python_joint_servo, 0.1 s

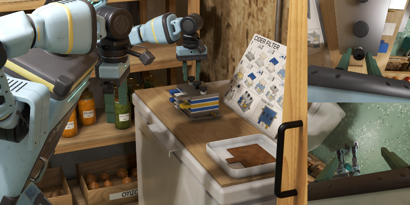R joints 18 136 42 119 -39 86 -131, 354 -247 302, 0 0 -100, 0 -100 0, 110. L joints 117 79 -73 95 91 -105 -56, 452 523 134, -1 0 -100, -95 -32 1, 37. Torso joints 380. Base. Camera 648 -1357 748, -17 92 -35, 98 17 -3
right.servo_j([0.317, 2.379, 0.730, 2.071, -0.684, 1.505, -2.285])
right.gripper.move(0.110)
left.servo_j([2.037, 1.384, -1.283, 1.656, 1.586, -1.829, -0.972])
left.gripper.move(0.037)
torso.move(0.380)
base.move(0.000, 0.000, 0.000)

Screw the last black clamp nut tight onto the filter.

right.servo_j([0.318, 2.379, 0.730, 2.070, -0.683, 1.506, -2.285])
left.servo_j([2.081, 1.387, -1.333, 1.654, 1.597, -1.819, -0.460])
